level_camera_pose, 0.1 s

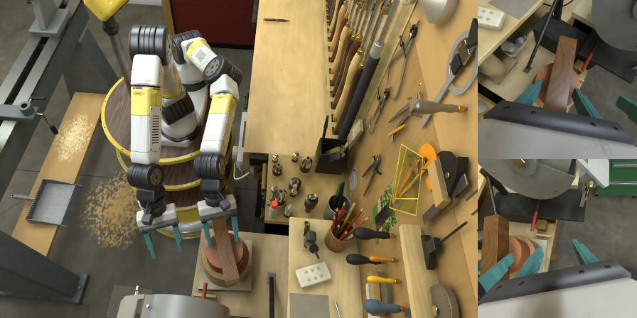R -215 1103 382, 14 86 -50, -96 0 -26, 69. L -48 1127 422, 13 85 -52, -97 0 -24, 74. Camera 1335, 0 84 54, 100 0 0
R446776345514586450404500474069 L488782356513585448403500476074

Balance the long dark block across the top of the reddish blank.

L487776359513585448403500476074
